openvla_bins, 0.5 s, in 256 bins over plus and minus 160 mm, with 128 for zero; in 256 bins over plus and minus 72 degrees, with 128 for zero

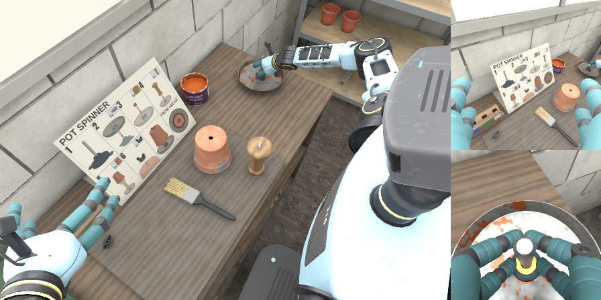R 150 -352 1244, -37 -11 92, 84 -46 29, 0, tips 19 -10 128, 19 6 126, -19 18 130, -19 -17 130. L -241 85 441, -21 -52 83, 96 -28 7, 112, tips 19 66 131, 19 -66 131, -19 -66 131, -19 66 131. Base. Camera 935, -1 -53 -85

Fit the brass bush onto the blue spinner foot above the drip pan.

128 127 127 128 128 128 75 128 115 131 128 144 132 128 144 132 128 111 132 128 128 128 128 128 128 255 128 128 128 128 128 128 128 128 128 128 128 128 128 128 128
